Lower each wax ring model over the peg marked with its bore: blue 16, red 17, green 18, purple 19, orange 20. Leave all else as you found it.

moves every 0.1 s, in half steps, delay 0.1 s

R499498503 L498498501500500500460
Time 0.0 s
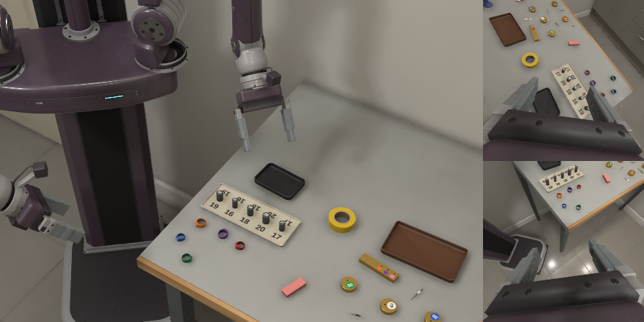C545 R410786495565573520546482413094e368682513 L513779543520573435404499470094e491668584

L492500498500504500460
L483504493500508500460
L463510481500520500469
L442516468502536499500
L424520455502550499500
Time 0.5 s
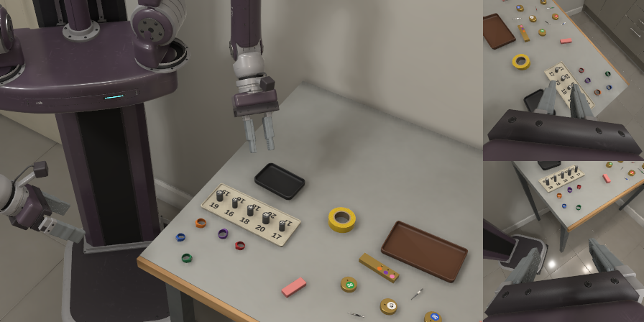C545 R410786495565573520546482413094e368682513 L507781540512574434402500482029e492669582

L410526446500560500500
L403528445500566500500
L400528445500568500500
R496498502 L404536447500566500500
L409548453500566500500
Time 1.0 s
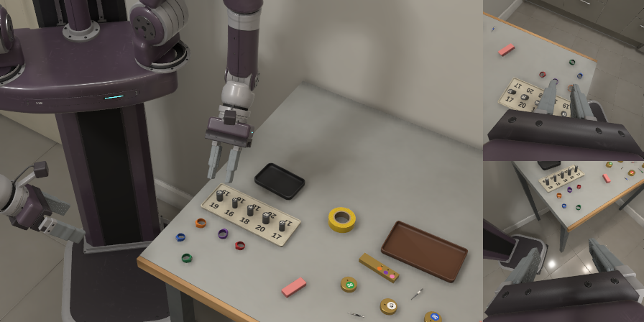C545 R410786495565573519546482413094e368682513 L483789525474575439408500540029e493676566

L431552469500554500500
L460552485500538500500
L480542497500522500500
L492526502
R499498503 L496510502
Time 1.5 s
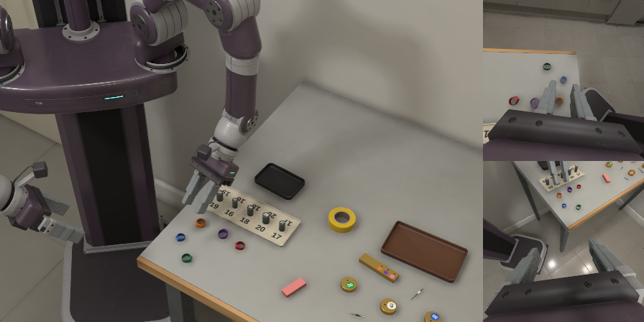C545 R410786494565573520546482413094e368682513 L470802519453575454429499570029e493689550

L498502501
hold
hold
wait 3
L497496504
hold
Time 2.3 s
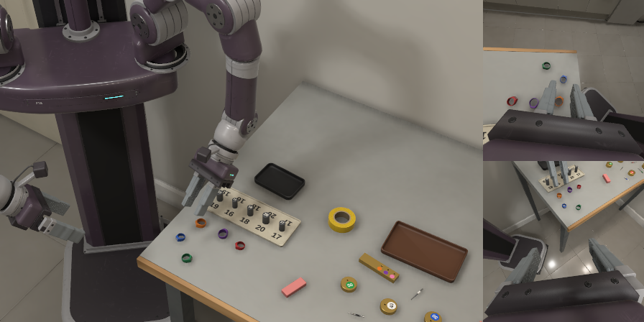C545 R410786495565573520546482413094e368682513 L470803518454575453429500570029e494691549

hold
L497500499
L487508489500498500500
L473518476500496500500
L464528467499492498500
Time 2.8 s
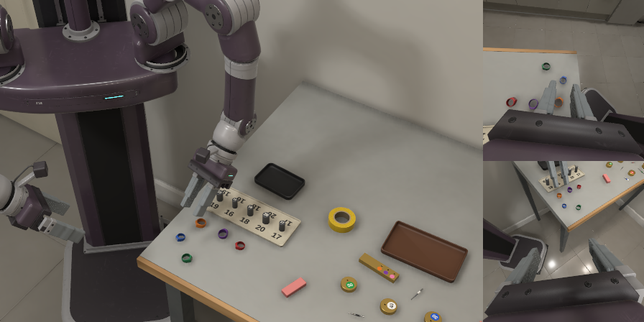C545 R410786495565573520546482413094e368682513 L468804517454575453428500570029e493691548

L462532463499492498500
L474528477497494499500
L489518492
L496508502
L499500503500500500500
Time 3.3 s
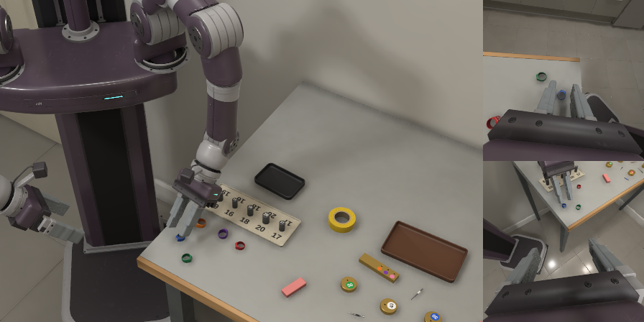C545 R410786494565573520546482413094e368682513 L461812510457575450425500566029e486699541

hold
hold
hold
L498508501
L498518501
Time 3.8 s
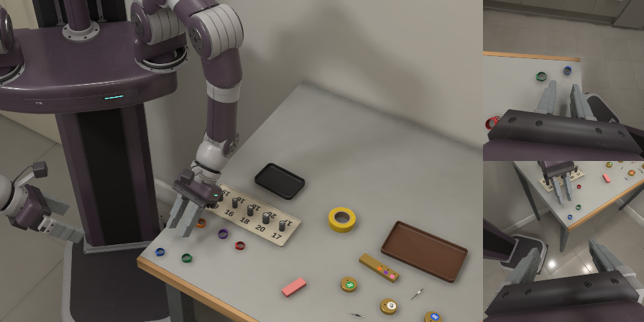C545 R410786494565573520546482413094e368682513 L461812510457575451425500566029e486699541

L498520501
L496516502500500500497
L498510501500500500496
L499506503500498500497
L499502503
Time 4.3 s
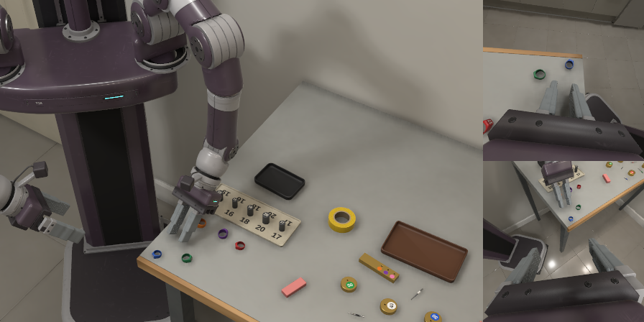C545 R410786494565573520546482413094e368682513 L461817510456575451425500566025e486704539

L499500503500500500497
hold
L500498500500500500497
hold
L499498503500500500497
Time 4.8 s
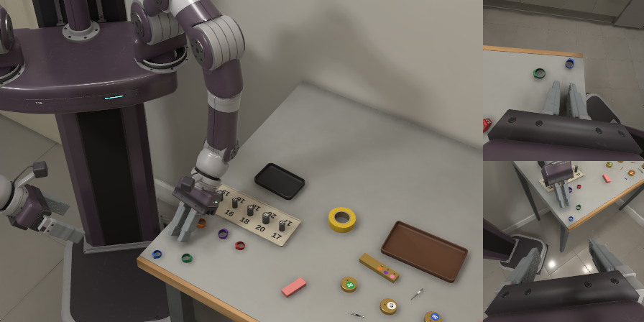C545 R410786495565573520546482413094e368682513 L461817510456575450425500566017e486705539

hold
L499498503500500500497
hold
L498498501500500500497
hold
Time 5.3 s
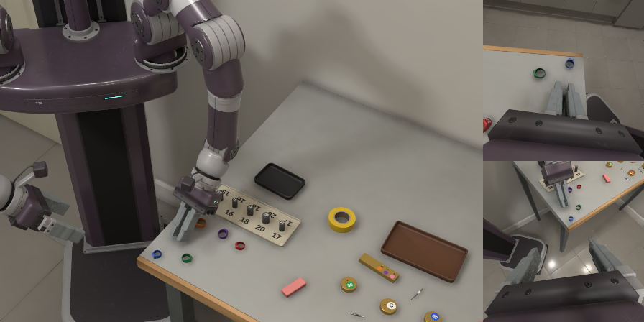C545 R410786495565573520546482413094e368682513 L461817510456575451425500566011e487705539

L498498501499500498497
hold
L499498503500500500500
hold
hold
hold
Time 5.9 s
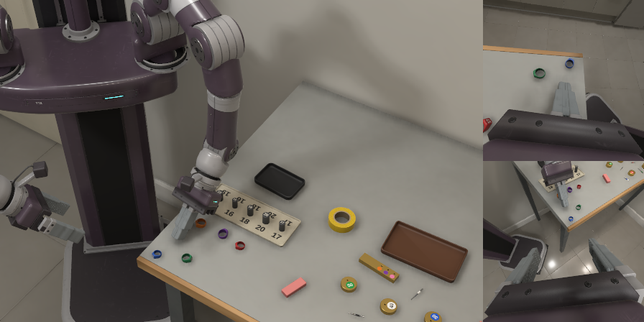C545 R410786495565573520546482413094e368682513 L461817510457575451425500566000e486704539

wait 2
L498482501500500500530
L500468500
L504468503
L505476504
L503490501
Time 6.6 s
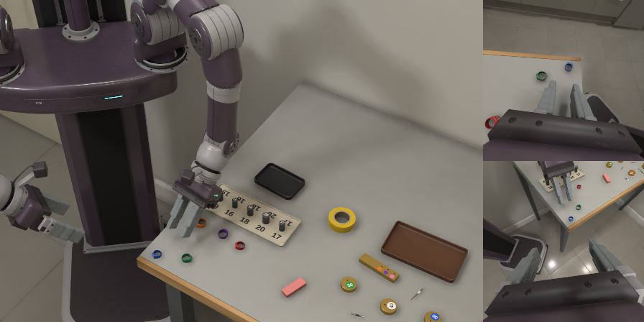C545 R410786495565573520546482413094e368682513 L462812510457575451425500566030e486699541

L500504500500498500500
L498506501
L498502501500500500500
hold
L499498503
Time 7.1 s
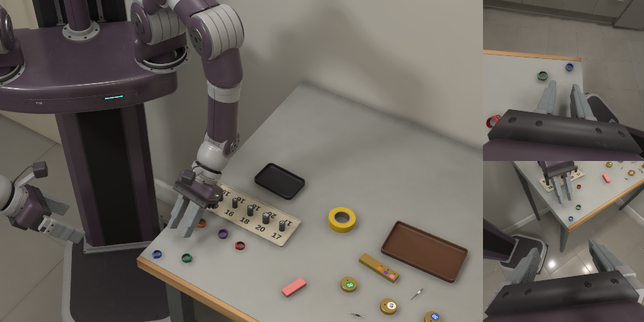C545 R410786494565573520546482413094e368682513 L462812510457575450424500565030e486699541

L498496501
L491488496
L482480487500498500500
L462484468500494500500
L447490451498492501500
L449500455498494501500
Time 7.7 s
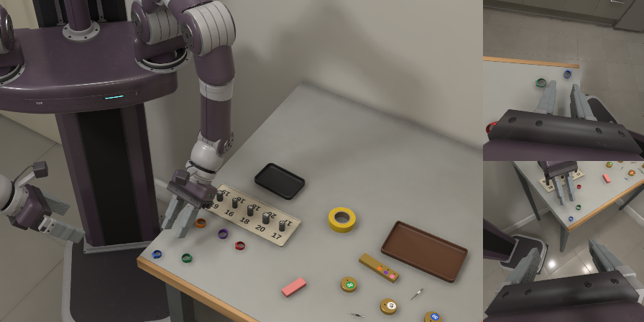C545 R410786495565573520546482413094e368682513 L458810506458576450423500564030e480697539

L461508469
L478510484498498501500
L494510497
L499506503
hold
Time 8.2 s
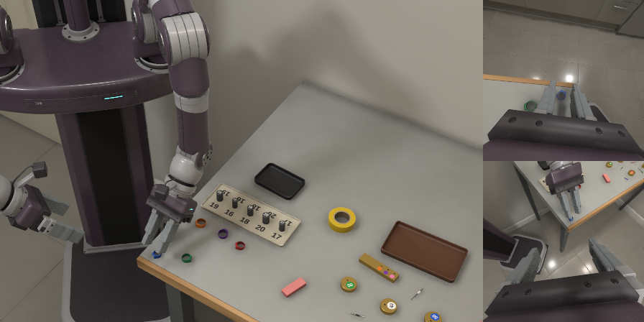C545 R410786494565573520546482413094e368682513 L449812498460575448421500561030e471699534

hold
hold
L500508500
L500518500
L499518503
L499516503500500500497
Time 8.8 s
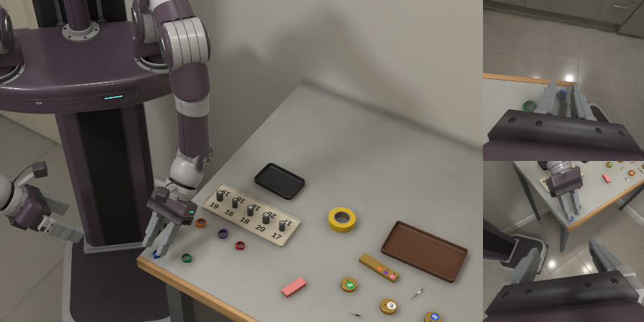C545 R410786495565573520546482413094e368682513 L449814498459575448421500561030e471702534

L500510500500500500496
L499506503500500500497
L499502503
L501500502499500498497
hold
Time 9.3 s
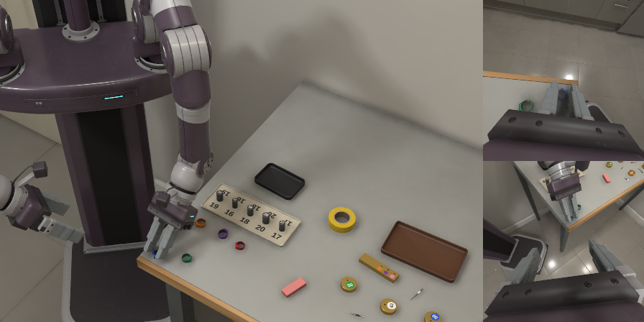C545 R410786495565573520546482413094e368682513 L449817499459575448421500561024e472705533

L498498501500500500497
hold
L499498503500500500497
hold
hold
L501480502500498500496
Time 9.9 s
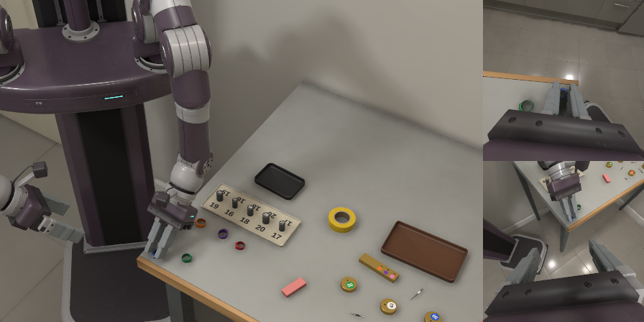C545 R410786495565573520546482413094e368682513 L449817499460575448421500561018e472705533

L505460504500496500508
L526448523500490500500
Re500502500 L549444542500482500500e532446535
L569462556500478500500
L579484562500478500500
